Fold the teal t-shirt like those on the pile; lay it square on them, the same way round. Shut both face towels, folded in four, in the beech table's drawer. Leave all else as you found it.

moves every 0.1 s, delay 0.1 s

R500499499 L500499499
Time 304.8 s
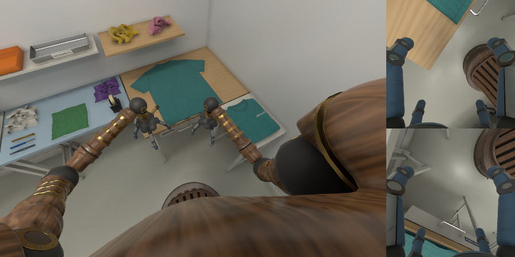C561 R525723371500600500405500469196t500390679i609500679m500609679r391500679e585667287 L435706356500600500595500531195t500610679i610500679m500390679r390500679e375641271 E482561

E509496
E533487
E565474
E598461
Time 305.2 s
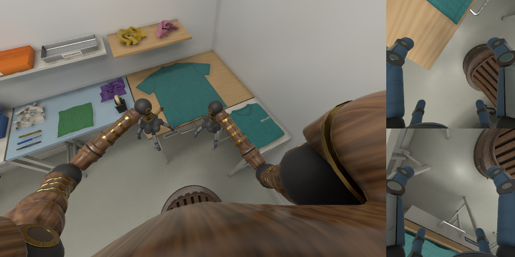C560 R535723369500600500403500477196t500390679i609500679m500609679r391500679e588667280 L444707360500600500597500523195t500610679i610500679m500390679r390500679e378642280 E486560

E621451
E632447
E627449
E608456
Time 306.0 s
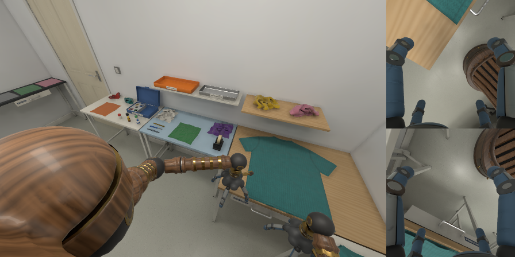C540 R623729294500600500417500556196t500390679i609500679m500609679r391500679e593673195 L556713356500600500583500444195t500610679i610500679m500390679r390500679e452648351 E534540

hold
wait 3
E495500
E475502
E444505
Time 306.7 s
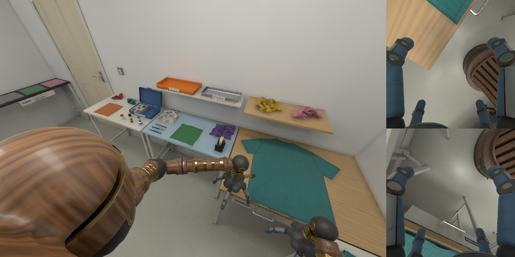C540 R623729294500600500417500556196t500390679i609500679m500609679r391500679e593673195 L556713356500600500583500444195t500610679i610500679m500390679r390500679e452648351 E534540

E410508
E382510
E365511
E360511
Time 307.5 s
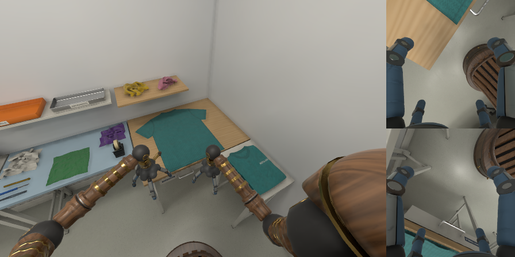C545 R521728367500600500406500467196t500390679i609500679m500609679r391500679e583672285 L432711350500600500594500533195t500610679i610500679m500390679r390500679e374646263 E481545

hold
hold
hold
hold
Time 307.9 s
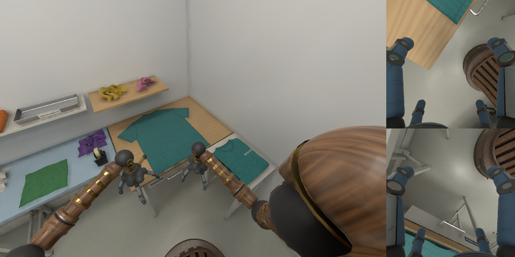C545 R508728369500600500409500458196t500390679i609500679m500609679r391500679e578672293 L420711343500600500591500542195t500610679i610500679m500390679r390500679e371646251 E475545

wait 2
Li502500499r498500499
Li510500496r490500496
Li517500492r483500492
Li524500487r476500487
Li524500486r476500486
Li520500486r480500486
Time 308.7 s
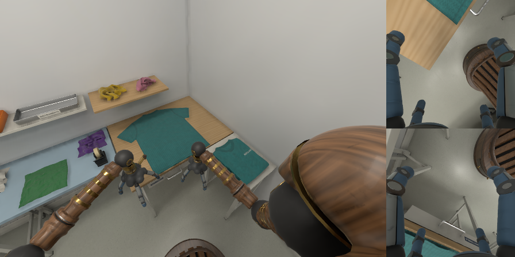C545 R508728369500600500409500458196t500390679i609500679m500609679r391500679e578672293 L420711343500600500591500542195t500610679i629500670m500390679r371500670e371646251 E475545

Li512500491r488500491
hold
Li505500496r495500496
R500496497500499500500 L500497499t500496500m500505500
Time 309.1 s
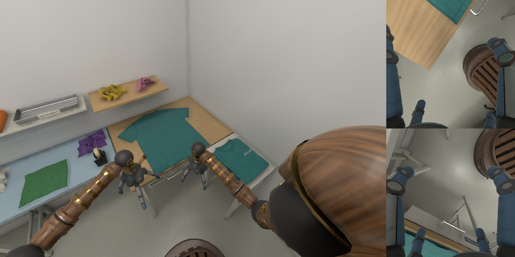C545 R508728369500600500409500458196t500390679i609500679m500609679r391500679e578672293 L420711343500600500591500542195t500610679i644500659m500390679r356500659e371646251 E475545

R497487494500496500500 L500493499t500493502i500500499m500511503r500500499
R495479492500494500500 L500489499t500499500i501500499m500501500r499500499
R493475490500493500500 L501486499t500497499m500503499
R493472489500492500500 L501484499t500493499m500506499
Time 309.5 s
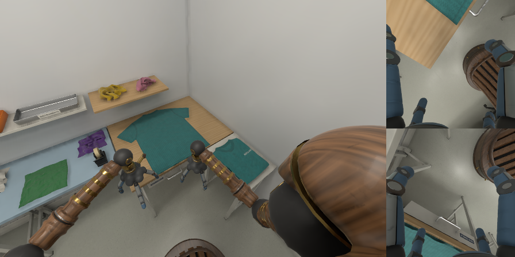C545 R506721367500600500412500452196t500390679i609500679m500609679r391500679e578671294 L420708343500600500591500542190t500605680i642500661m500396680r358500661e371646251 E475545

R492470488500492500500 L500483499t500490499m500510499
R492469488500492500500 L500483499t500490500m500511500e495493505
R492469488500491500500 L500483499t500492500m500511500e495492506
R492470488499491500500e509489526 L500484499t500494500m500511500e496494506
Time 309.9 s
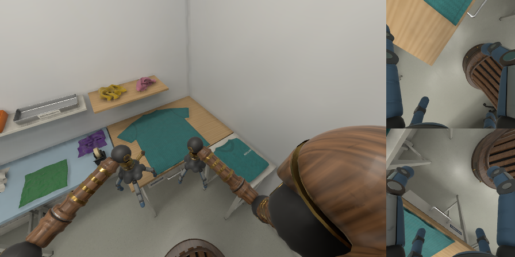C545 R503708362500600501419500441196t500390679i609500679m500609679r391500679e579670297 L420701343500600500591500542168t500594679i644500660m500407679r356500660e370644253 E475545

R492472488499492500500e519481538 L500484499t500495500m500511500
R495477491500493500500e517481533 L501485499t500494500m500511500
R498487495500496501500e509489517 L501487499t500493500m500510500
R500496497 L500490499t500492500m500504500
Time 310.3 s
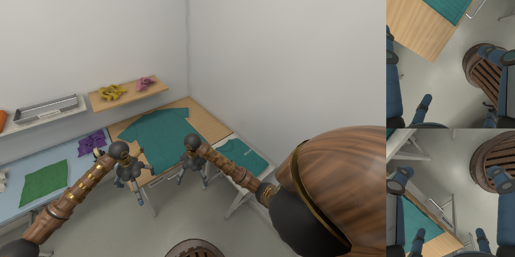C545 R500697358500600501426501432196t500390679i609500679m500609679r391500679e585664309 L420694343500600500591500542147t500587679i644500660m500420679r356500660e368642254 E475545

Lt500492500m500504500
R500499499 Lt500492500
Lt500497500i501500499m500511499r499500499
Lt500503500i502500498m500501500r498500498
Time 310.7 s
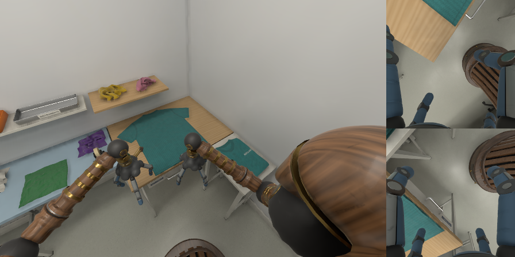C545 R500697358500600500426500432196t500390679i609500679m500609679r391500679e586663310 L420693343500600500591500542133t500577679i644500660m500425679r356500660e368641255 E475545

Lt500499500
Lt500497500i504500497r496500497
R501499498 L501499498
Li503500497r498500498
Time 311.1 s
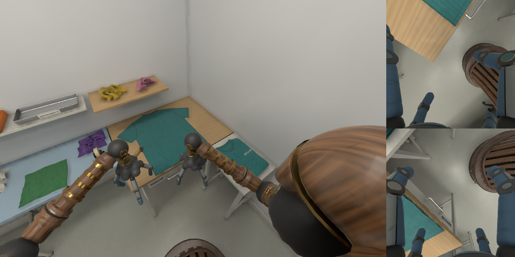C545 R500697358500600500426500432196t500390679i609500679m500609679r391500679e586663310 L420693343500600500591500542130t500576679i644500659m500426679r356500659e368641255 E475545

Li501500499r499500499
L500499499
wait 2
Ri505500498r495500498
Ri517500492r483500492
Ri522500489r478500489
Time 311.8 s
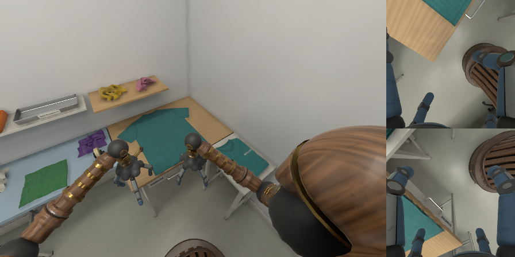C545 R500697357500600500426500432196t500390679i612500678m500609679r388500678e586663310 L421692343500600500591500542130t500575679i646500657m500426679r354500657e368641255 E475545

Ri524500486r476500486
Ri518500489r482500489
Ri513500491r487500491
Ri509500493r491500493
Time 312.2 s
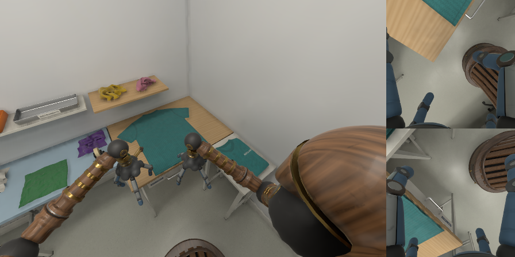C545 R500697357500600500426500432196t500390679i638500664m500609679r362500664e586663310 L421692343500600500591500542130t500575679i646500657m500426679r354500657e368641255 E475545

Ri506500495r494500495
L499499498t500498500m500501500
L493500496500498500500t500497500i499500501m500505500r501500501
L485501494500495500500t500499500i499500500m500501500r501500500
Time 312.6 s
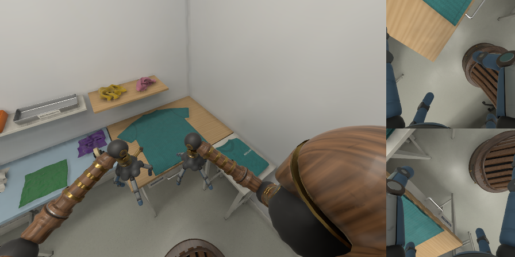C545 R500697357500600500426500432196t500390679i646500658m500609679r354500658e586663310 L420692342500600500591500542129t500574679i646500657m500426679r354500657e367641255 E475545

R500499498 L480501493500494500500t500497500m500504500
L478501492500494500500t500489499i495500504m500514498r505500504
L477502491500493500500t500496500i502500499m500504500r498500499e493500485
L476502490500492500500t500495499i501500500m500507499r499500500e493500484
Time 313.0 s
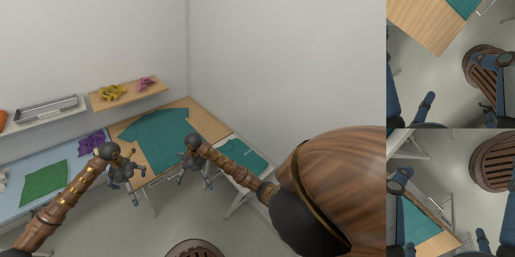C545 R500697357500600500426500432196t500390679i646500657m500609679r354500657e586663310 L411693340500600500586500551113t500567679i643500659m500435678r357500659e366643249 E475545

L474501490500492500500t500499501i503500498m500499501r497500498e495501484
L473502490500492500500t500498500m500502500e496501484
L472502490500491501500m500502500e495501484
L471502490500491501500t500492499i497500502m500512498r503500502e496501484
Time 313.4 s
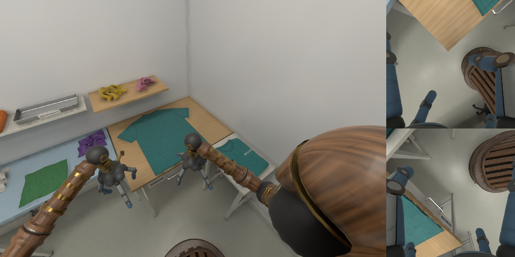C545 R500697357500600500426500432196t500390679i646500657m500609679r354500657e586663310 L399695336501600500579500561109t500565679i646500657m500436679r354500657e364643241 E475545

L470502490500491500500t500496500i500500499m500504500r500500499e496501484
L470502489500491500500t500495500i501500499m500504500r499500499e496500484
L470502489500491501500t500496500m500502501e497500485
L469501489500490501500m500504500e497499486
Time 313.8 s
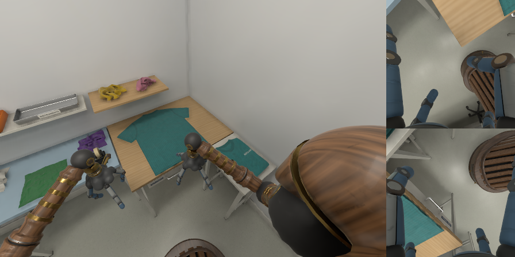C545 R500697357500600500426500432196t500390679i646500657m500609679r354500657e586663310 L386696331500600500570500572097t500559679i642500661m500443678r358500661e362644232 E475545

L469502489500490500500t500496500e497500486
L469503489500491500500t500496500m500504500e497500487
L469502489500491501500t500496500m500504500e498499488
L469501489500490501500t500494500e498498489
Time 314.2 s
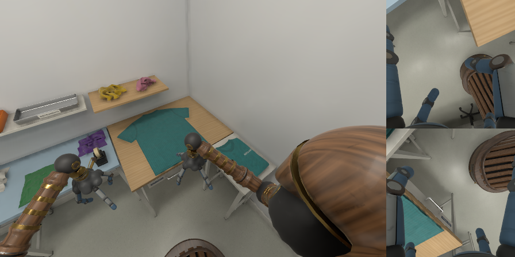C545 R500696357500600500426500432196t500390679i646500657m500609679r354500657e586663310 L372697327500600500558500581088t500554678i644500660m500447678r356500659e361644225 E475545

L471502489500491500500m500504500e498499490
L472502489500491500500t500494500m500506500e498499491
L472502489500491501500m500504500e498498492
L473502490500492501500t500494500m500505500e498498494
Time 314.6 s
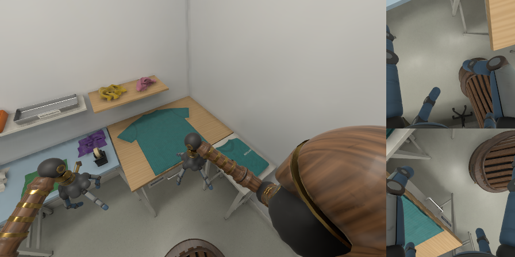C545 R500697357500600500426500432196t500390679i646500657m500609679r354500657e586663310 L359698322500600500546500589076t500548678i644500659m500452678r356500659e360644220 E475545

L474501491500492500500m500504501e498498495
L476501491500492500500t500495501m500506501e498498496
L478501492500493501500t500496500m500504500e498498496
L478501492500493501500t500496500m500506500e497498497
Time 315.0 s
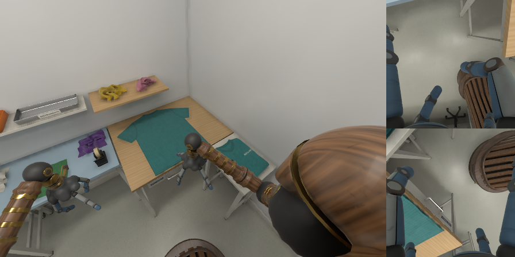C545 R500697357500600500426500432196t500390679i646500657m500609679r354500657e586663310 L347699319501600500535500594065t500542679i644500659m500457679r356500659e360643216 E475545

L480500492500494500500t500495500m500506500e497497498
L482500493500495500500t500495500
L490500496500497501500t500499500m500503499
Lt500493498i499500500m500511496r501500500
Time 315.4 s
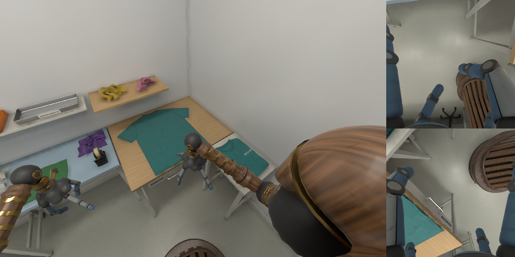C545 R500697357500600500426500432196t500390679i646500657m500609679r354500657e586663310 L339700316501600500527500596053t500536679i644500659m500463679r356500659e359642214 E475545

Lt500499500i502500498m500502500r498500498
Lt500497499i502500498m500504499r498500498
L501499499t500502501i505500496m500496502r495500496
Li505500496r495500496
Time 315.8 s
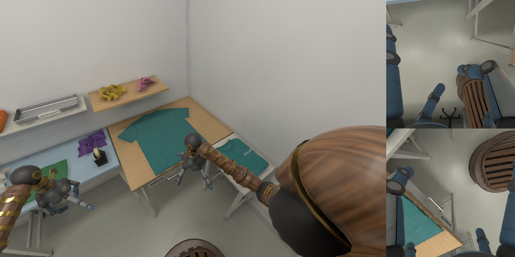C545 R500697357500600500426500432196t500390679i646500657m500609679r354500657e586663310 L338700316500600500526500596046t500533678i642500661m500468678r358500661e359642214 E475545

hold
R501500499
R501501498499500500500
R501503496
R501504495499500500500
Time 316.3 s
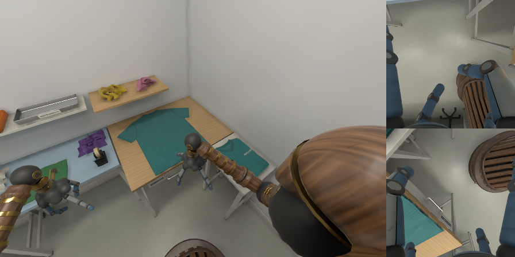C545 R500697357500600500426500432196t500390679i646500657m500609679r354500657e586663310 L338700316500600500527500596050t500535679i645500659m500466679r355500659e359642214 E475545

R501504493499500500500
R501505492498500501500
R501507491497500501500
R501508489497501500500
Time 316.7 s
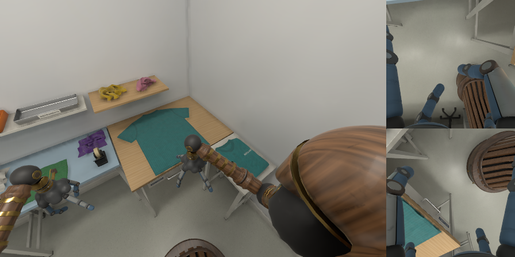C545 R500699354499600498426498432196t500390679i646500657m500609679r354500657e586664308 L338700316500600500527500596050t500535679i645500659m500465679r355500659e359642214 E475545

R500508487497501500500
R500508486497500500500
R499509485496500501500
R499510484496501501500
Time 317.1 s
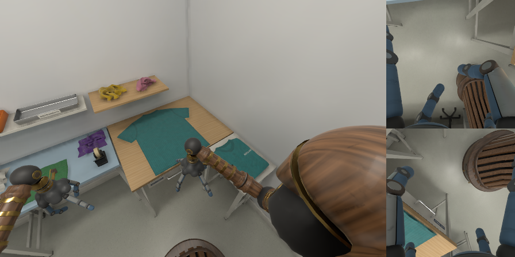C545 R499703349499600493426495433196t500390679i646500657m500609679r354500657e586665305 L338700316500600500527500596050t500535679i645500659m500465679r355500659e359642214 E475545

R498511482496501501500e496506488
R497511481496500501500e495507486
R496510480495500501500e494506487
R495510479495501501500e494506487
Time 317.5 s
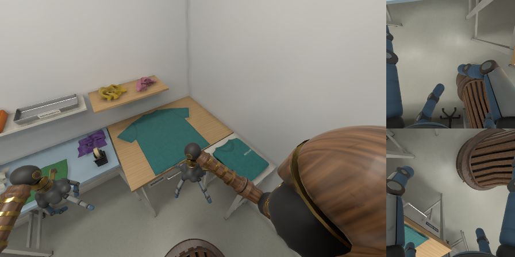C545 R498707341497599487425489434196t500390679i646500657m500609679r354500657e586667299 L338700316500600500527500596050t500535679i645500659m500465679r355500659e359642214 E475545

R493510478495501502500e493506486
R492509477494500502500e492506485
R491508476494500502500e491506485
R489508476494500503500e490507484
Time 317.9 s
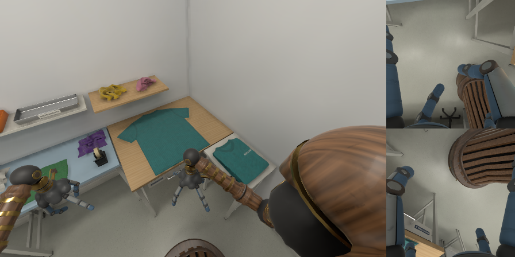C545 R495712332495598479425483436196t500390679i646500657m500609679r354500657e584670293 L338700316500600500526500596050t500535679i645500659m500465679r355500659e359642214 E475545

R488507476494500503500e489507484
R486506475494501503500e488507484
R485505475495501503500e487507484
R483503475495500504500e485507484
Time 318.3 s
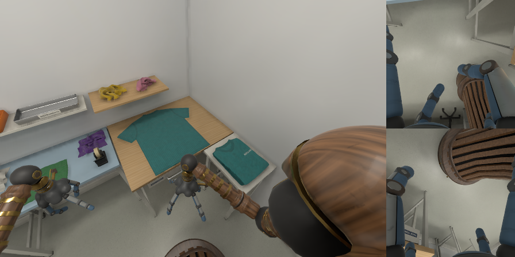C545 R489715322491596472426475438196t500390679i646500657m500609679r354500657e580673286 L338700316500600500527500596050t500535679i645500659m500465679r355500659e359642214 E475545

R481502475494500504500e484506484
R479500476494500504500e482505485
R478498477495500504500e482505486
R476497478495500505500e481505487
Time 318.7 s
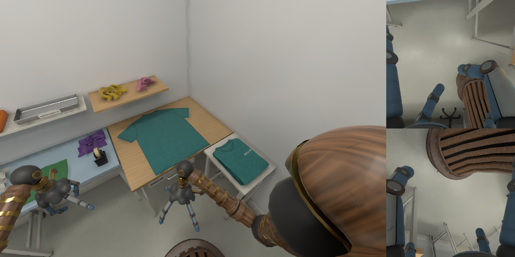C545 R479716310485592463427465441196t500390679i646500657m500609679r354500657e574675279 L338700316500600500526500596050t500535679i645500659m500465679r355500659e359642214 E475545

R475495479495500505500e480505487
R474493481495500505500e479504489
R472491482496500506500e479504490
R471489484496500506500e478503491
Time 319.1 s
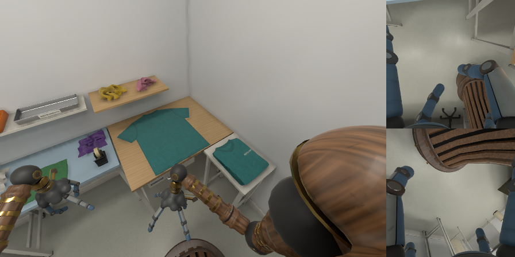C545 R468714301479588457430456444196t500390679i646500657m500609679r354500657e566677274 L338700316500600500527500596050t500535679i645500659m500465679r355500659e359642215 E475545

R471487486496500506500e477503493
R471486488497500506500e478502495
R471485489498500506500e478502497
R471483492498500506500e477501499
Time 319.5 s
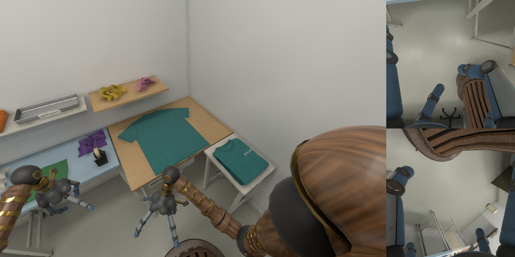C545 R454709294471583452434447447196t500390679i646500657m500609679r354500657e557678271 L339700316500600500527500596050t500535679i645500659m500465679r355500659e359642215 E475545

R471482494498500506500e477500501
R471481496499500507500e477500502
R472480498499500507500
R474479500500500506500
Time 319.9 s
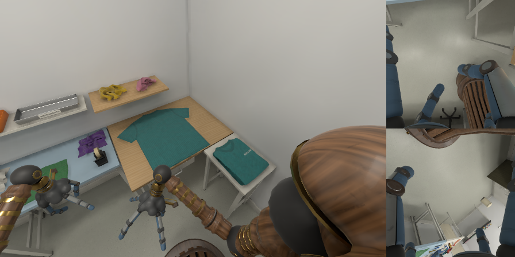C545 R440701291464579450440440448196t500390679i646500657m500609679r354500657e547678270 L339700316500600500527500596050t500535679i645500659m500465679r355500659e359642215 E475545

R474479501500499506500
R475479503501499506500
R477479505501500505500e481496513
R479479507502500505500e483496516
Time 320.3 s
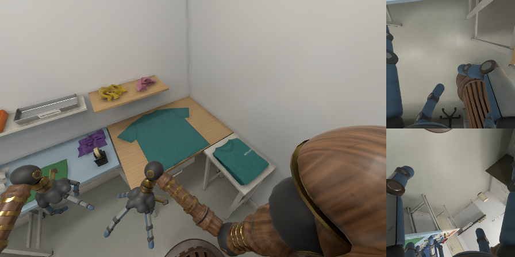C545 R428692292458576450445435447196t500390679i646500657m500609679r354500657e538677274 L339700316500600500527500596050t500535679i645500659m500465679r355500659e359642215 E475545

R478477511502500505500e482495519
R478476512503499505500e481495521
R482480512503499504500e485495520
R486483511503499504500e488495519
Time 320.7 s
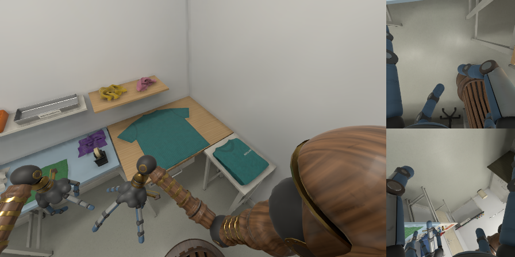C545 R419683296454575452450433445196t500390679i646500657m500609679r354500657e531676281 L339700316500600500527500596050t500535679i645500659m500465679r355500659e359642215 E475545

R487484512503499503500e489494520
R489486512504499503500e490494522
R490487512505498502500e492493523
R491490512505498501500e493492524
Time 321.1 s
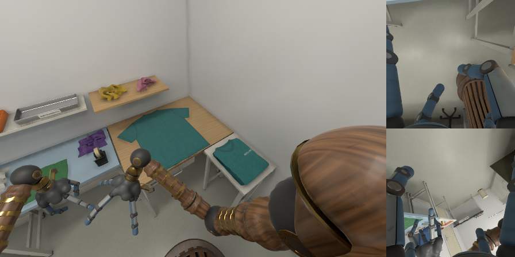C545 R412677302452575455454434440196t500390679i646500657m500609679r354500657e527673289 L339700316500600500527500596050t500535679i645500659m500465679r355500659e359642214 E475545

R492493511505497501500e494492525
R494496510506496501500e496492525
R496498510507495500500e497490526
R497501510508494499500e498489527
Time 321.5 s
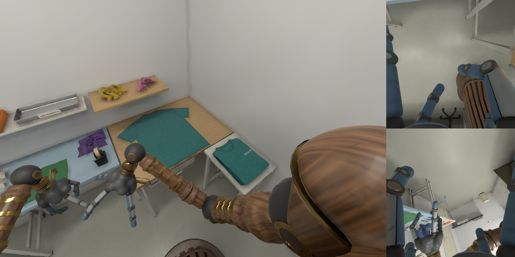C545 R408674307453578459458439433196t500390679i646500657m500609679r354500657e525670299 L339700316500600500527500596050t500535679i645500659m500465679r355500659e360642214 E475545

R499503509508494498500e499489528
R500504508508494498500e500489527
R501505507508493498500e501489527
R503506506508492498500e501488526
